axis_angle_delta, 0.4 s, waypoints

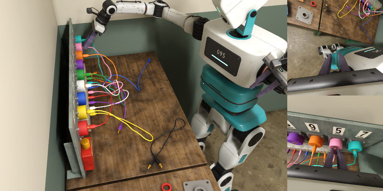R 547 -620 215, 56 -18 -81, -31 -95 0, 14. L 164 221 339, 3 -41 -91, 4 -91 41, 28. Base. Camera 897 659 953, -37 -66 -65, -87 49 0

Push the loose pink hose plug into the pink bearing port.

right position: -0.1 0.1 0.0; rotation: -0.02 -0.99 0.13 0.6; gripper: 2.8
left position: 0.0 0.0 0.0; gripper: 2.9
base: 0.0 0.0 0.0
